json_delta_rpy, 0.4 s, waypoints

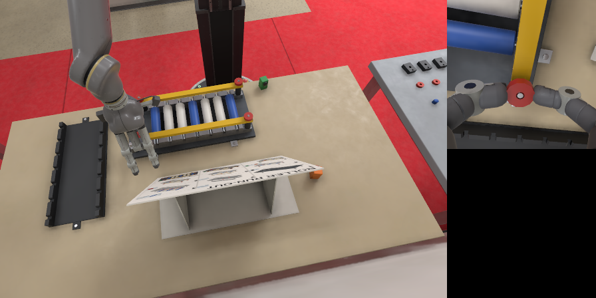R 589 -325 941, 3 1 -100, 98 18 3, 23, tips 0 -26 157, 30 110 169, 0 21 159, -30 115 165. Base. Camera 988 -84 1594, -44 2 -90, 11 99 -3

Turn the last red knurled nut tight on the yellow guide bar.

{"arm": {"position": {"x": -0.7, "y": -1.7, "z": 0.9}, "rotation": {"roll": 0.1, "pitch": 0.1, "yaw": -49.4}, "grip": 0.05, "thumb": {"thumb_x": 0.0, "thumb_y": 5.5, "thumb_z": -2.5}, "index": {"index_x": 0.0, "index_y": 0.0, "index_z": -0.1}, "middle": {"middle_x": 0.0, "middle_y": -10.0, "middle_z": -4.0}, "ring": {"ring_x": 0.0, "ring_y": -12.4, "ring_z": 8.3}}}
